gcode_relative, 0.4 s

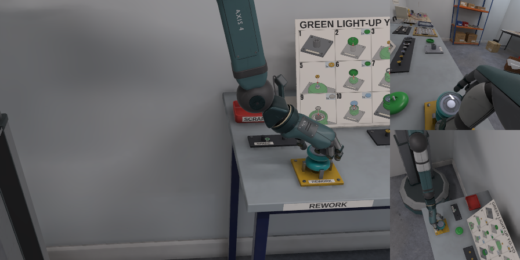R 674 -77 65, 37 36 -85, 71 -70 1, 44, tips 16 7 125, 15 87 126, 7 43 74. Camera 263 -808 627, 14 83 -53, 98 -17 -2

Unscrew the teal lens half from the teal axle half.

G91 G1 X-2.1 Y-0.6 Z-0.8 A14.4 B-13.6 C-12.6 S44.1
